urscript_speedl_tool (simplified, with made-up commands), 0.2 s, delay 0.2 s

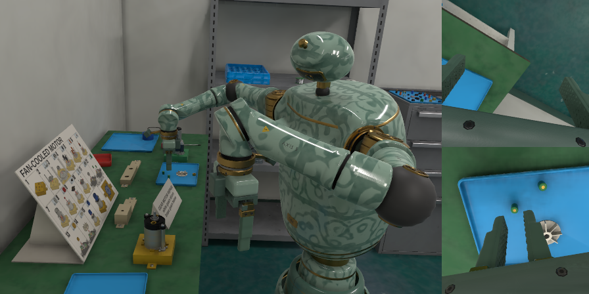R -180 614 1480, 1 100 0, -14 0 99, 20. L 40 402 675, 0 100 0, 34 0 -94, 110. Base. Camera 672, 2 33 94, 100 -5 0

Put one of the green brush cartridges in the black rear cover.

right: speedl(in_tool([0.000, 0.000, 0.000, 0.00, 0.00, 0.00]), a=5)
right: rq_move(208)
left: speedl(in_tool([0.000, 0.000, 0.000, 0.00, 0.00, 0.00]), a=5)
left: rq_move(0)
set_base([0.000, 0.000, 0.00])
